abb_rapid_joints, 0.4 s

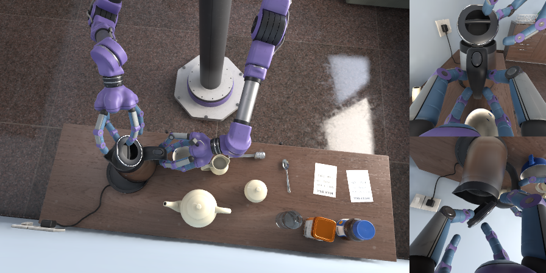R joints 15 34 118 56 -95 -12, 675 -383 278, 77 -2 -64, 37 83 41, 30, tips 0 -25 179, 79 0 179, 0 25 179, -80 0 179. L joints 61 -20 11 90 -77 56, 711 -257 147, 1 -95 -30, -71 -22 67, 46, tips 0 35 179, 36 -4 179, 2 -30 178, -28 1 177. Camera 978 -147 1232, -29 3 -96, 9 100 1
T_ROB_R: MoveAbsJ [15.0,34.1,118.3,55.7,-95.5,-11.9], vmax, fine, tool0;
T_ROB_R: g_MoveTo 30.1;
T_ROB_R: Set_thumb [0.0,-24.9,178.6];
T_ROB_R: Set_index [79.2,0.0,178.7];
T_ROB_R: Set_middle [0.0,24.9,179.0];
T_ROB_R: Set_ring [-79.8,0.0,179.1];
T_ROB_L: MoveAbsJ [60.6,-19.8,10.8,90.0,-77.5,55.7], vmax, fine, tool0;
T_ROB_L: g_MoveTo 45.9;
T_ROB_L: Set_thumb [0.0,35.4,178.7];
T_ROB_L: Set_index [35.5,-4.4,178.9];
T_ROB_L: Set_middle [1.6,-30.0,178.0];
T_ROB_L: Set_ring [-27.5,1.1,177.1];

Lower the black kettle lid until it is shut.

T_ROB_R: MoveAbsJ [13.4,37.0,116.4,55.9,-90.9,2.6], vmax, fine, tool0;
T_ROB_R: g_MoveTo 30.4;
T_ROB_R: Set_thumb [0.0,-24.8,178.6];
T_ROB_R: Set_index [79.6,0.0,178.7];
T_ROB_R: Set_middle [-0.1,24.7,179.0];
T_ROB_R: Set_ring [-79.1,0.0,178.7];
T_ROB_L: MoveAbsJ [61.1,-19.7,9.8,90.4,-77.2,55.1], vmax, fine, tool0;
T_ROB_L: g_MoveTo 31.1;
T_ROB_L: Set_thumb [-1.0,18.4,170.7];
T_ROB_L: Set_index [13.5,8.5,168.8];
T_ROB_L: Set_middle [-5.4,-13.0,170.0];
T_ROB_L: Set_ring [-12.5,-7.9,170.1];
